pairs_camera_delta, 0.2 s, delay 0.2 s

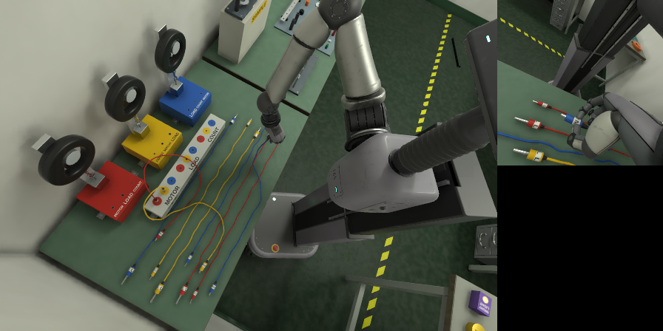R 90 -114 913, -21 5 98, 59 80 9, 2, tips 14 27 90, 17 47 91, 6 38 53, -8 36 47. Base. Camera 891, 17 -35 -92

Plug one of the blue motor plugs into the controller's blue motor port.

position x=-105 y=+36 z=-47 rotation rx=-6.4 ry=-10.0 rz=+18.5 grip=-2 thumb thumb_x=+1 thumb_y=+8 thumb_z=-4 index index_x=+0 index_y=-7 index_z=-4 middle middle_x=+0 middle_y=+0 middle_z=+0 ring ring_x=+0 ring_y=-1 ring_z=+1
